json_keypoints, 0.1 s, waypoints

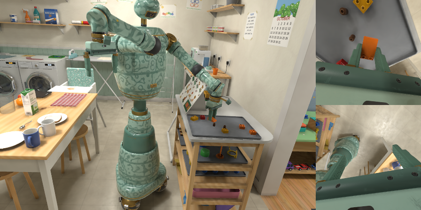R 336 -485 422, 0 0 -100, 0 -100 0, 110. L 526 163 80, -1 1 -100, -5 -100 -1, 30. Base. Camera 1076 -896 610, -65 66 -37, 70 71 5
{"right": {"points": [336.1, -485.1, 542.2, 336.1, -419.9, 422.2, 336.2, -549.9, 422.1]}, "left": {"points": [526.7, 161.8, 200.0, 524.6, 137.8, 79.7, 527.3, 188.1, 80.2]}, "base": [0.0, 0.0, 0.000]}

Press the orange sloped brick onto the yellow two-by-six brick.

{"right": {"points": [337.0, -485.0, 541.9, 337.0, -420.1, 421.8, 337.0, -550.1, 421.9]}, "left": {"points": [540.7, 190.1, 240.0, 541.0, 181.4, 119.9, 538.6, 201.3, 120.1]}, "base": [0.0, 0.0, 0.001]}
